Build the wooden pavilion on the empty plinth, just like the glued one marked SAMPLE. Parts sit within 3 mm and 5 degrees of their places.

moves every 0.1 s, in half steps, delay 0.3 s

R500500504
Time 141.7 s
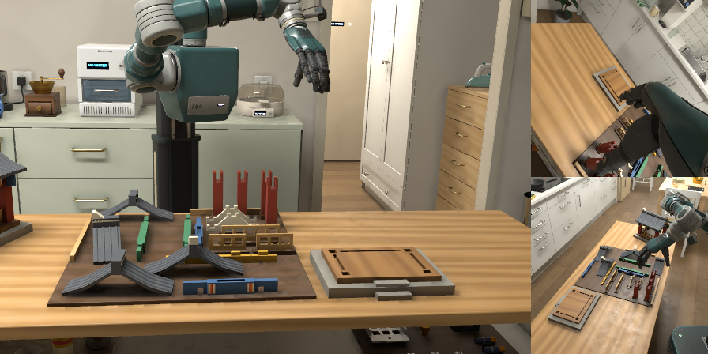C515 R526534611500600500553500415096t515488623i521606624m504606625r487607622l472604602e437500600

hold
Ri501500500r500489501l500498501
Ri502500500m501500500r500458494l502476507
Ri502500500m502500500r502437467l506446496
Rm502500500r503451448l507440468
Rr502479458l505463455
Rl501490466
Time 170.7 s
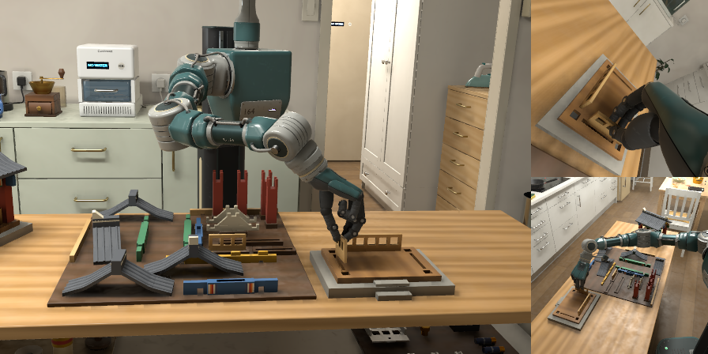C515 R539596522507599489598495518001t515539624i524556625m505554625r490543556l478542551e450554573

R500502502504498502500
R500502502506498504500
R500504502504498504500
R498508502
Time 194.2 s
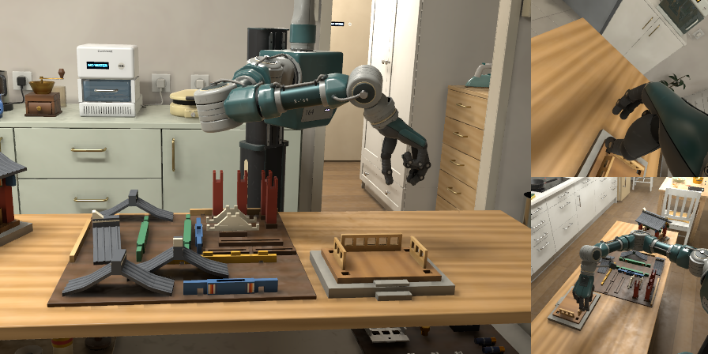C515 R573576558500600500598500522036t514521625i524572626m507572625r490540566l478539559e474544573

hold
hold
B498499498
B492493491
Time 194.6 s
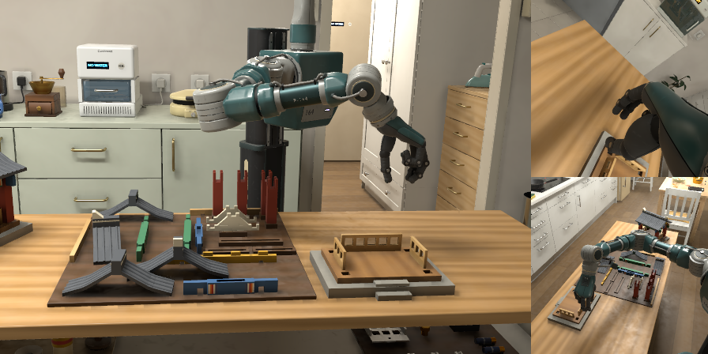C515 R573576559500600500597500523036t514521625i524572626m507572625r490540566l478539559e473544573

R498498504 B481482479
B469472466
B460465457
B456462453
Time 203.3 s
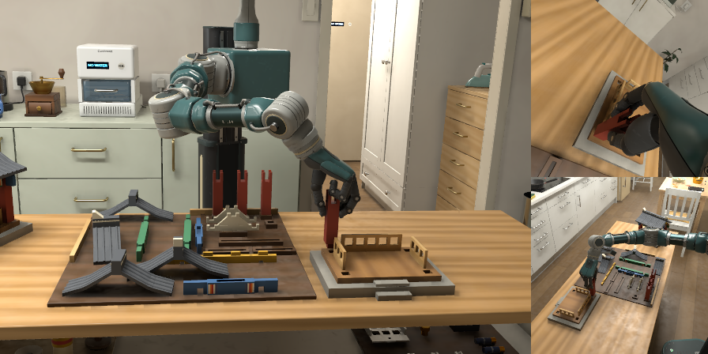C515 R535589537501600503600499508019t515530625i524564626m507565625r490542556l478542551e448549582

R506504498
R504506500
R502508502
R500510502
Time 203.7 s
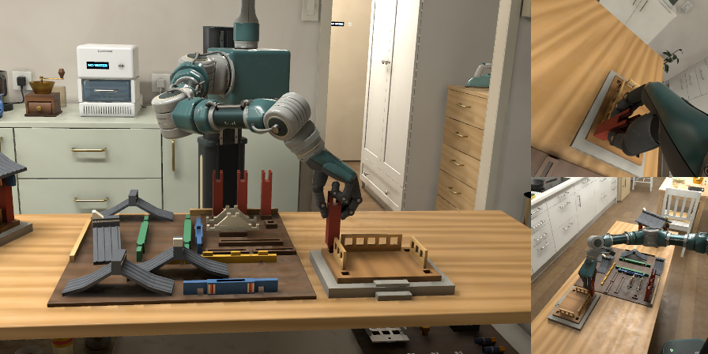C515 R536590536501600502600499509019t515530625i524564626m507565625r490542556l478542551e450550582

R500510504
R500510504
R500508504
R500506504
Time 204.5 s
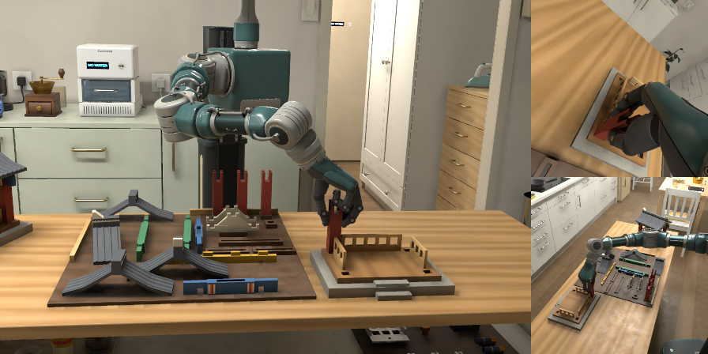C515 R537593535501600502600499509019t515530625i524564625m506565625r490542556l478542551e451551582

Rt500499500i500501500m500501500
Rt500499500i500501500m500502500
Rt500499500i500502500m500502500
R500500502t500498500i500503500m500503500
Rt500492500i500506500m500506500r500499502l500499501
Rt500493500r500497503l501498503
Rm500502500r500499506l501498505
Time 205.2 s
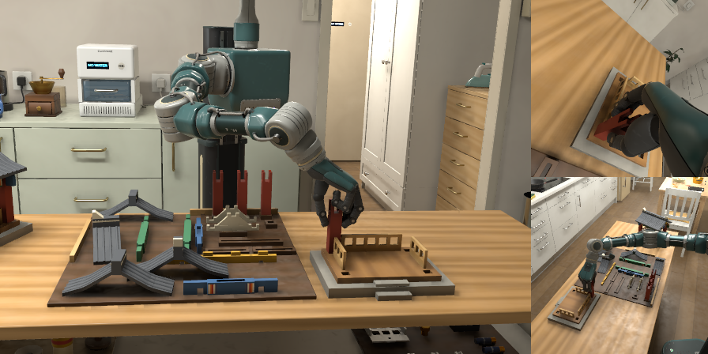C515 R537594535501600502600499509024t515528625i524566626m507567625r490542556l478542551e451552582

Rr500500504
Rt501500500r500499503
Rr500500502l500500502
R500492504r500500502
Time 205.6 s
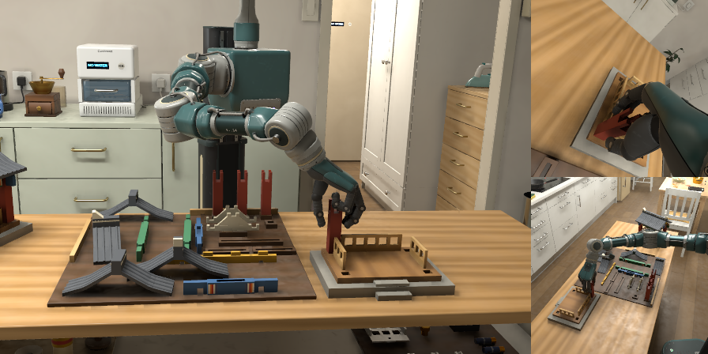C515 R537594535501600502600499509036t514521625i524572626m507572625r490540560l479539554e451552582

R500476504r500500502l500500502
R500456502r500500502l500500502
R500436502
R495428508500498500500r499500501
R480432527500494500500e474468496
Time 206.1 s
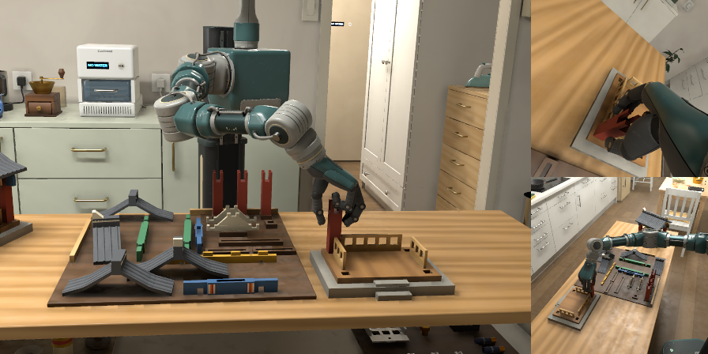C515 R537593535501600503600499509036t515521625i524572626m507572625r491540564l478539558e451551582

R463446548498490500500
R448464565498488500500
R439478574500488500500
R437486578500488502500
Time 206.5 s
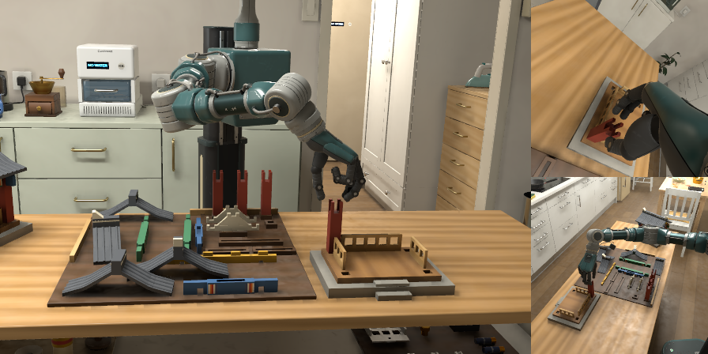C515 R535579537501600502599499511036t515521625i524572626m507572625r490540566l478539559e448545581

R437490580500490502500
R437492580500490500500e419498523
R437494578500492500500
R442494572500494500500
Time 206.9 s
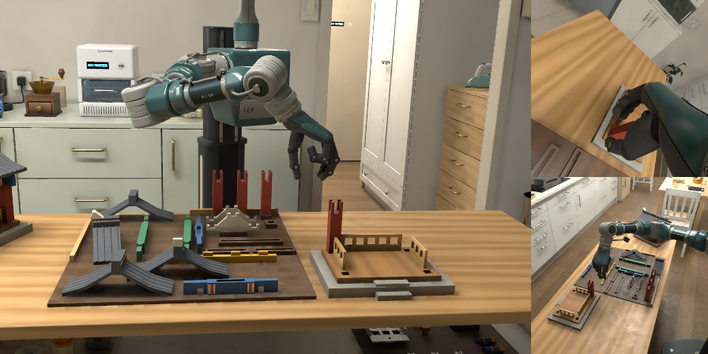C515 R523573552500600501598500520036t515521625i524572626m507572625r490540566l478539559e431545583

R450496565500494500500
R459496555
R469496542502496500500
R483498523
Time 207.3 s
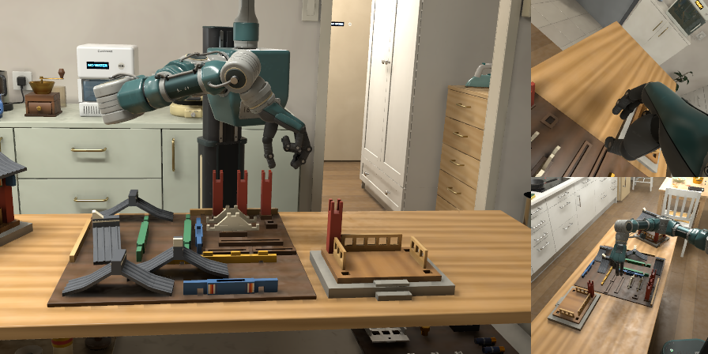C515 R509572567500600499597500525036t515521625i524572626m507572625r490540566l478539559e414544589

hold
hold
hold
B500502498
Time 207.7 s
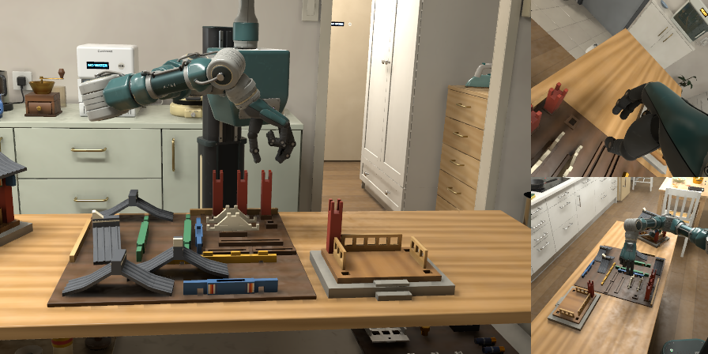C515 R502571576500600500596500528036t515521625i524572626m507572625r490540566l478539559e406544593

B501511491
B502526479
B503541467
R506498508498500502500 B504553458
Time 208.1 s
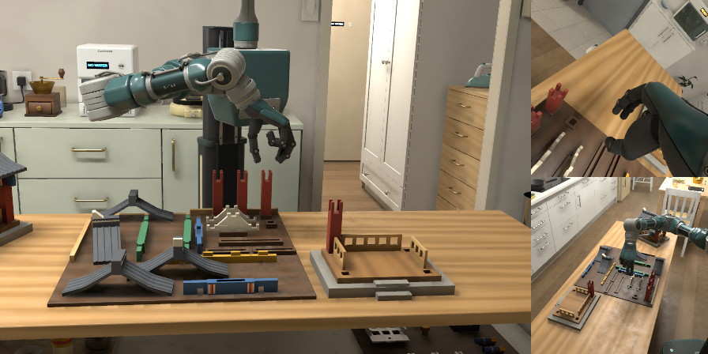C515 R502571576500600500596500528036t515521625i524572626m507572625r490540566l478539559e406544593

B505558454
R500500502 B505557455
B505550460
B503538468
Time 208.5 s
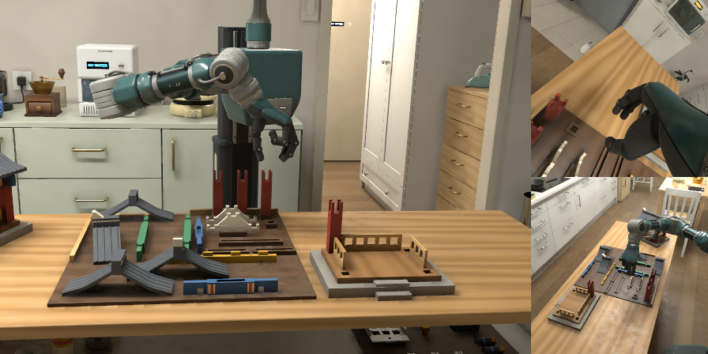C515 R505571581500600500598500520036t515521625i524572626m507572625r490540566l478539559e411544606

B502523480
hold
hold
hold
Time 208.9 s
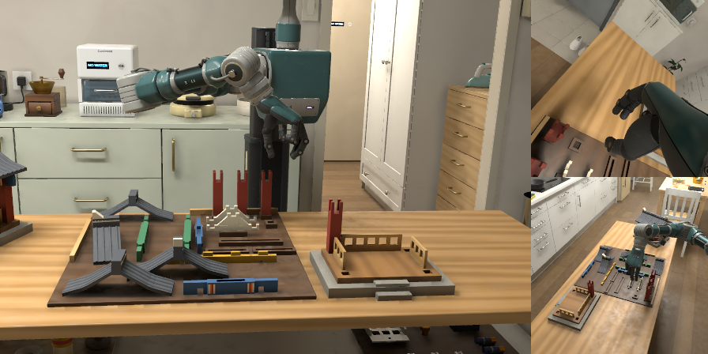C515 R511571587500600500600501509036t515521625i524572626m507572625r490540566l478539559e420544624

hold
hold
hold
hold
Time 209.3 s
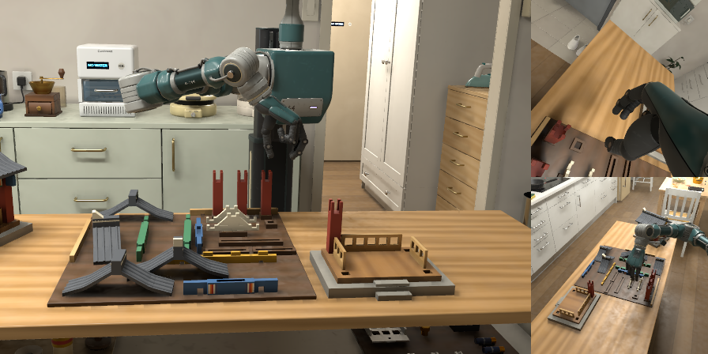C515 R510571588500600500600500506036t515521625i524572626m507572625r490540566l478539559e420544626

hold
hold
R488504529500498500500t500502499i500499499
R475510556500496500500t500507499i500497500m500498500
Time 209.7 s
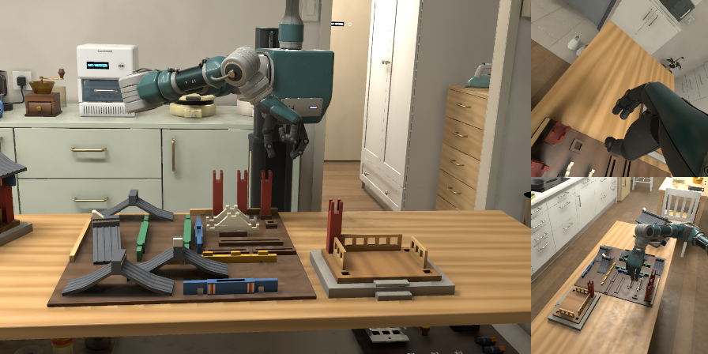C515 R511571588500600500600500507036t515521625i524572626m507572625r490540566l478539559e421544626

R468516568500494500500t500503500i500498500
R470522564500492500500t500503500
R477528550500492500500t500499500
R486530533
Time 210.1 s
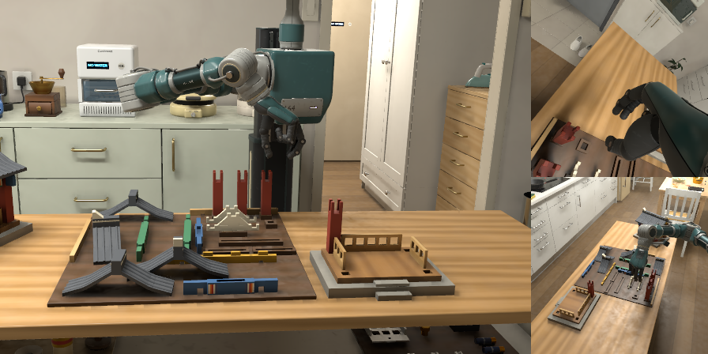C515 R508572593500600500600500508032t515524624i524571625m507571625r490540566l478539559e417543629

R495522516502498500500
hold
hold
R502498504
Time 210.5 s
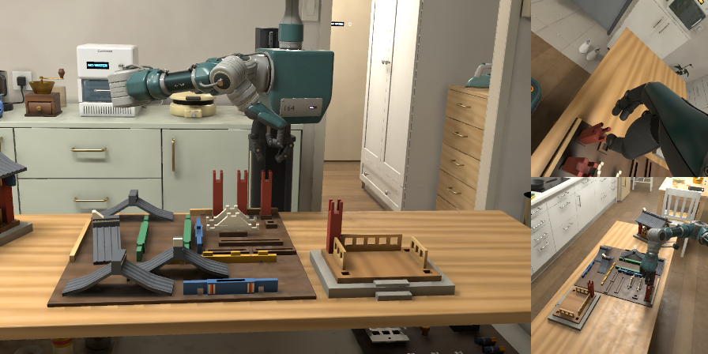C515 R503578604500600499599500512029t515525624i524570625m507570625r490540566l478539559e410543638

R500502504
R500522502
R500546500
R500562502
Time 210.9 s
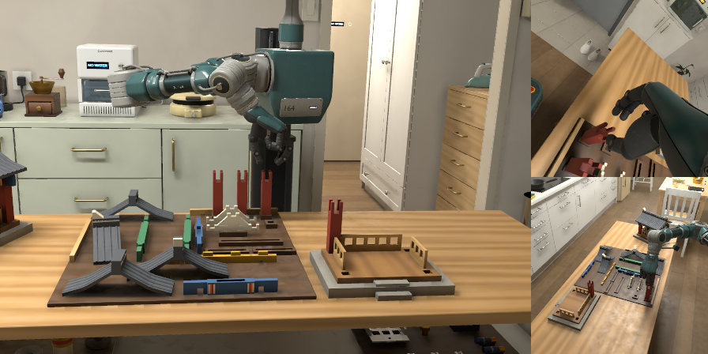C515 R503579604500600500599500513030t515525624i524570625m507570625r490540566l478539559e410543638

R500564502
R500554504
R500540502
R500522504
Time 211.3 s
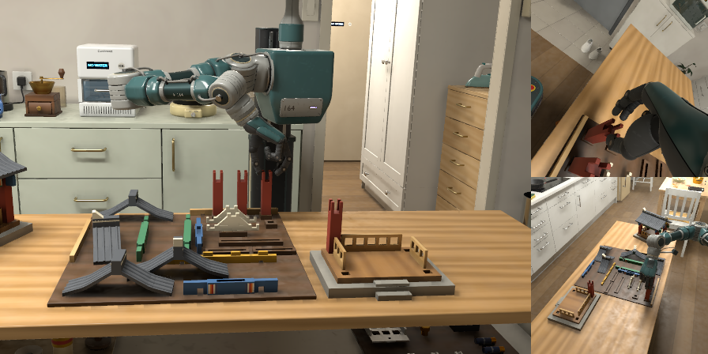C515 R502586604500600500599500513030t515525624i524570625m507570625r490540566l478539559e409544639

hold
hold
hold
hold
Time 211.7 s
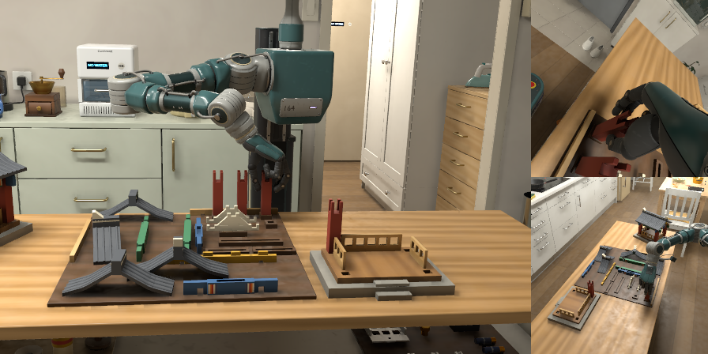C515 R502596604500600500599500513030t515525624i524570625m507570625r490540566l478539559e409546640

Rt500502500i500497500m500498500
Rt500504500i500495500m500496500
Ri500495500m500496500
Rt500504500i500495500m500496500
Rt500499500i500495500m500496500
R502500502i499500500m500495500
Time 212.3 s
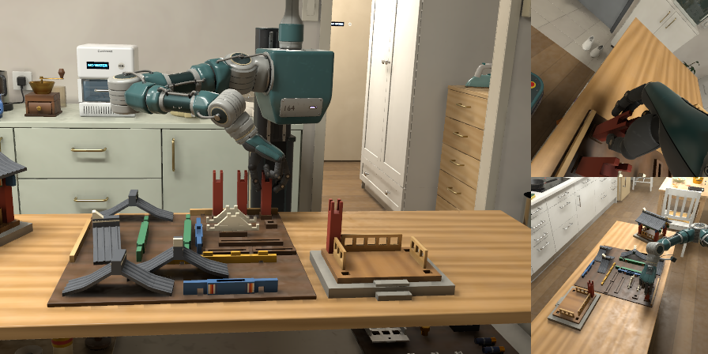C515 R502596604500600500599500513026t515526624i524567625m507568625r490540566l478539559e409546640

Rt500502500i499498500m499500500
Rt501509498i499497499m500500499r500501499l501500499
Rt501514497i500493498m500497498r500500497l501500497
Rt501516496i499492498m500494498
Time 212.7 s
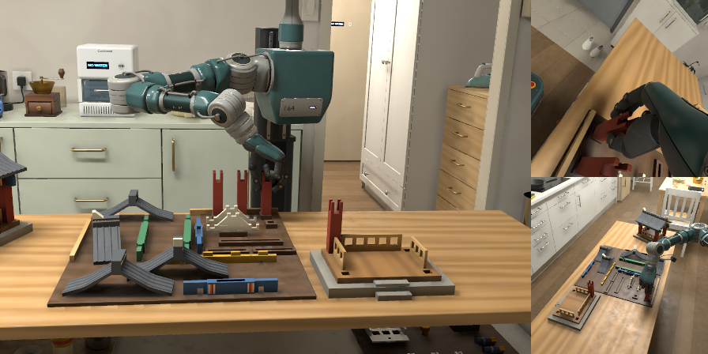C515 R502596604500600500599500513022t515526624i524563626m507563625r490540566l478539559e409546640

R502496502t501514496i499492497r500500497l501500497
R502480502i499491497r500500497
R504464500l501501498
R512456493500510500500r500501497l500500498
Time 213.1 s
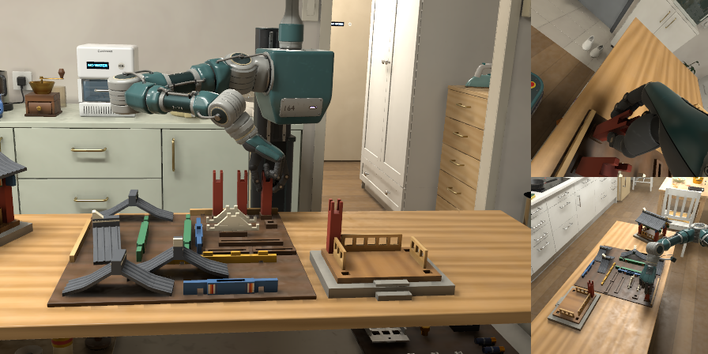C515 R502597604500600500599500513019t515529624i524563626m507564625r490540563l479539557e409546640

R523456485500522500500
R535462476500530500500r500501497l500500498e515496479
R542470471500534500500e520496473
R546478465498536500500
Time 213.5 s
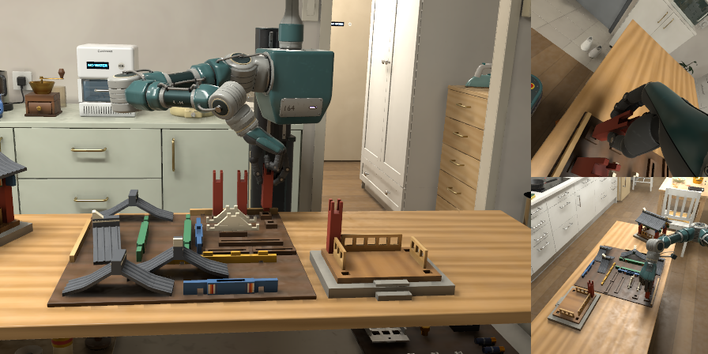C515 R503591603500600500599500510019t515529624i524563625m507564625r490540560l479540554e409546639

R548482463498538502500t502514496r500501499l500501499
R554482461498538502500
R559482456498536500500
R565484450498536500500r500501499l500501499
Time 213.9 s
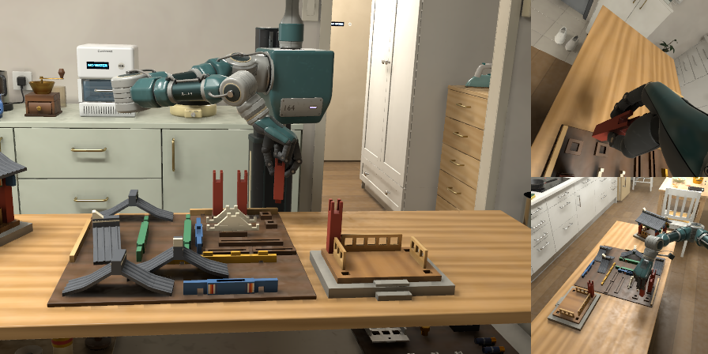C515 R511584597500600501599500486019t515529624i524563625m507564625r490541557l479540552e414545633

R569484446498536500500
R571486445498534500500
R567488450498530500500e565494456
R559490456498522500500e558492464
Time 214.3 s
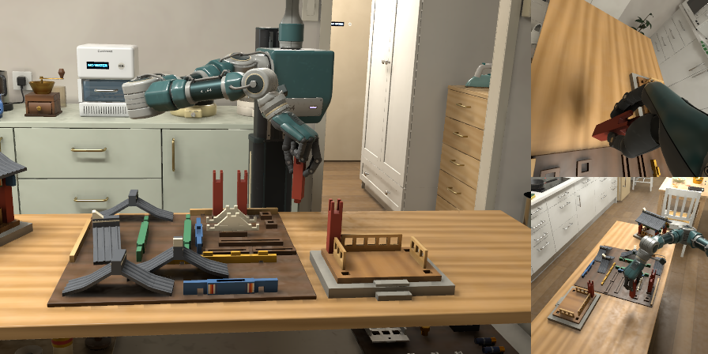C515 R521581588500600500593501464019t515529624i524563625m507564625r490542557l478541552e425547623

R548490465498516500500e550498473
R527494482
hold
R500498502
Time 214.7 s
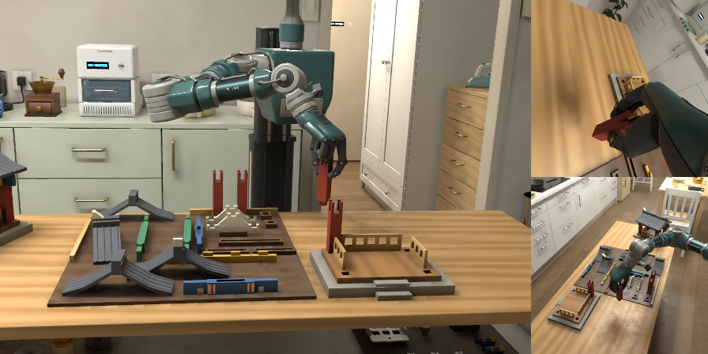C515 R535579577499600500582501443019t515529624i524563625m507564625r490542556l478542551e439547613

Rt503514496m499493497r499501500
R506500500500502500500
R525500484500510500500
R548500465498518500500
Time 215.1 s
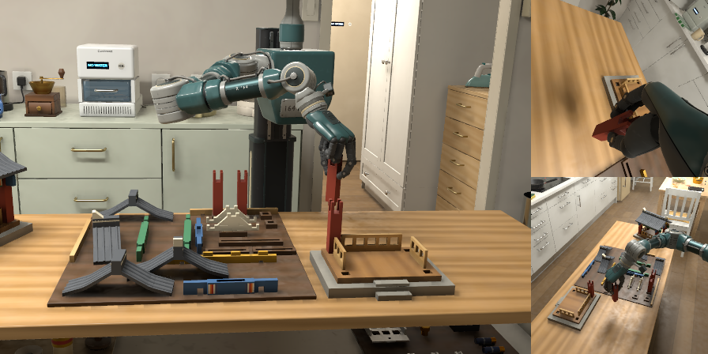C515 R540578573499600500579501439019t515529624i524563625m507564625r490542556l478542551e443547611

R567502448496526500500
R575502443496532500500
R573502445498536500500
R567500450496538500500
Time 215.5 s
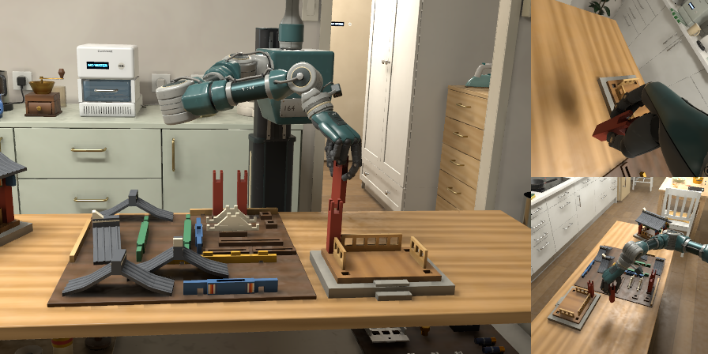C515 R545578569500600500575500434019t516529624i524563625m506563625r489543556l478542551e449547608

R559500452496538500500i498491497m500495498e587488488
R555502456496538500500e588484492
R550504461496538502500
R548504465498538502500
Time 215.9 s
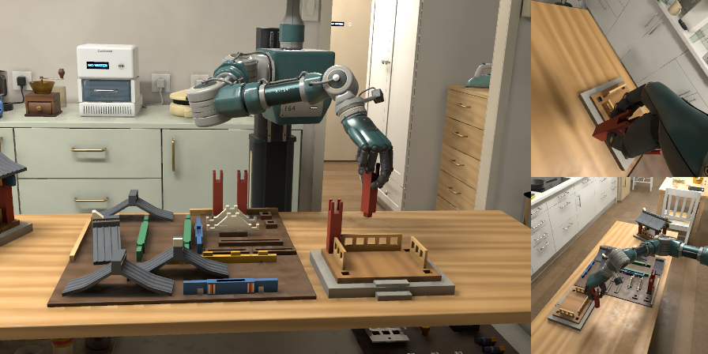C515 R560579557499600499556500417019t516529624i524563625m506563625r489543556l478542551e468547604

R544504467498536500500
R540506469496536500500
R533514476496532500500
R525522484498524500500
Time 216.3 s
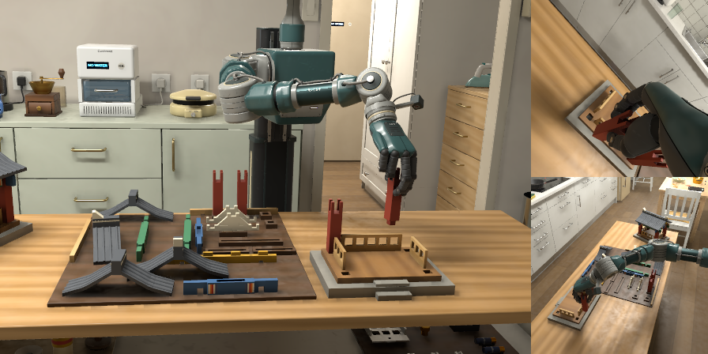C515 R571580548498600499532500405019t516529624i524563625m506563625r489543556l478542551e487544603

R514534493500514500500
R504540500
R500528502
hold
